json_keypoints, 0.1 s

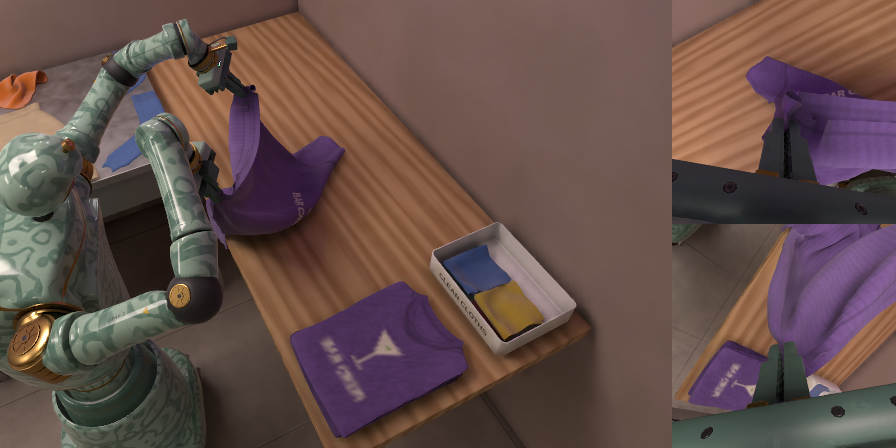R 444 4 1160, 29 15 -95, 41 88 26, 3. L 549 352 1159, 54 8 -84, -34 -89 -30, 4. Base. Camera 512 -822 1984, 14 63 -77, 97 -26 -3
{"right": {"points": [409.1, -13.7, 1273.4, 438.9, -5.9, 1156.8, 448.4, 14.5, 1162.9]}, "left": {"points": [484.6, 342.5, 1259.7, 544.9, 341.1, 1155.3, 553.0, 362.1, 1162.4]}, "base": [0.0, 0.0, 0.000]}

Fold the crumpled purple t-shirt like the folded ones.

{"right": {"points": [414.8, -42.4, 1295.2, 458.3, -40.1, 1182.9, 465.2, -20.9, 1188.0]}, "left": {"points": [478.4, 319.3, 1280.4, 546.3, 315.9, 1181.0, 552.0, 335.1, 1186.4]}}
